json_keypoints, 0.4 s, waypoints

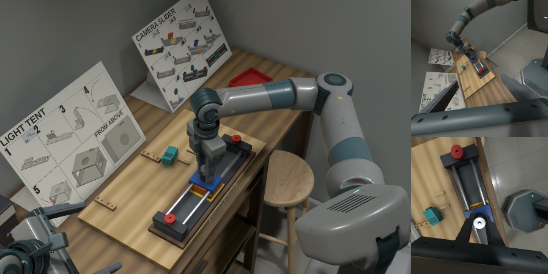R 502 -431 898, 0 0 -100, -84 53 0, 33. L 528 17 1153, -8 -78 -62, -81 41 -41, 128. Base. Camera 92 439 1983, 31 -65 -70, -90 -43 0
{"right": {"points": [502.4, -430.7, 1017.7, 524.7, -444.9, 897.7, 480.3, -416.8, 897.7]}, "left": {"points": [538.1, 110.5, 1227.4, 468.1, 47.7, 1122.4, 588.3, -13.6, 1183.2]}, "base": [0.0, 0.0, 0.000]}

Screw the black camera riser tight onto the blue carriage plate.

{"right": {"points": [502.8, -430.2, 1016.3, 530.3, -447.2, 896.3, 475.3, -413.3, 896.3]}, "left": {"points": [537.9, 110.1, 1227.4, 468.0, 47.2, 1122.3, 588.2, -14.1, 1183.3]}, "base": [0.4, 0.0, 0.000]}
